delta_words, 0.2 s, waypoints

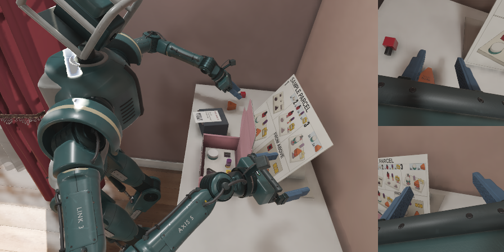R 274 495 416, 92 17 37, 37 0 -93, 110. L 270 658 1037, 77 64 -3, -4 0 -100, 55. Base. Camera 764, 3 65 76, 100 -5 0

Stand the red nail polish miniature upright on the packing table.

R right 1 L right 8 down 36 away 92 ccw 1 tipright 7 B500500500
